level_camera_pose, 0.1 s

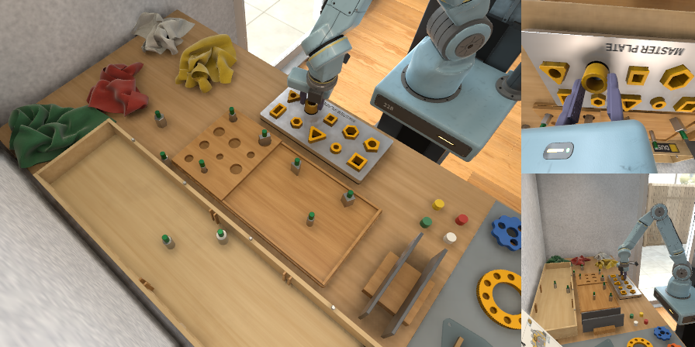R 123 684 589, 3 100 8, 90 0 -43, 34. Base. Camera 737, -3 87 50, 100 3 0
R531671397503600508590500457034 B500500500

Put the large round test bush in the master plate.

R531672397503600508590500457002
